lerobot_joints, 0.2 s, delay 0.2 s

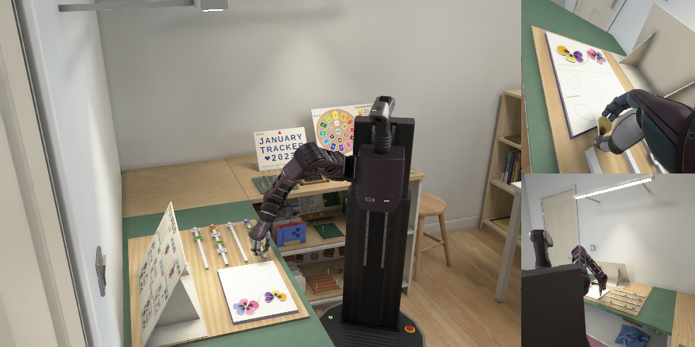R joints 121 8 128 130 -49 -59 -130, 358 -400 861, 1 5 -100, 91 -42 -1, 31, tips 13 17 104, 20 60 105, 5 60 105, -8 34 53, -18 34 47. Torso joints 593. Base. Camera 1830 17 1819, -89 -25 -39, -26 97 -3
{"j1.pos": 120.7, "j2.pos": 8.5, "j3.pos": 128.2, "j4.pos": 129.9, "j5.pos": -48.7, "j6.pos": -58.8, "j7.pos": -130.3, "grip.pos": 38, "thumb_x.pos": 12.7, "thumb_y.pos": 17.0, "thumb_z.pos": 104.0, "index_x.pos": 20.0, "index_y.pos": 60.2, "index_z.pos": 105.4, "middle_x.pos": 5.1, "middle_y.pos": 60.3, "middle_z.pos": 105.3, "ring_x.pos": -8.4, "ring_y.pos": 34.1, "ring_z.pos": 52.6, "little_x.pos": -17.6, "little_y.pos": 33.7, "little_z.pos": 47.4, "t1.pos": 592.8, "forward.pos": 0.0, "left.pos": 0.0, "turn_left.pos": 0.0}

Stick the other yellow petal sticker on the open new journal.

{"j1.pos": 119.2, "j2.pos": 2.4, "j3.pos": 136.1, "j4.pos": 110.9, "j5.pos": -63.6, "j6.pos": -53.0, "j7.pos": -122.2, "grip.pos": 19, "thumb_x.pos": 12.8, "thumb_y.pos": 20.7, "thumb_z.pos": 103.6, "index_x.pos": 20.2, "index_y.pos": 58.0, "index_z.pos": 104.6, "middle_x.pos": 5.1, "middle_y.pos": 58.1, "middle_z.pos": 104.8, "ring_x.pos": -8.4, "ring_y.pos": 34.1, "ring_z.pos": 52.5, "little_x.pos": -17.2, "little_y.pos": 33.7, "little_z.pos": 47.3, "t1.pos": 593.9, "forward.pos": -0.1, "left.pos": 0.1, "turn_left.pos": 0.0}
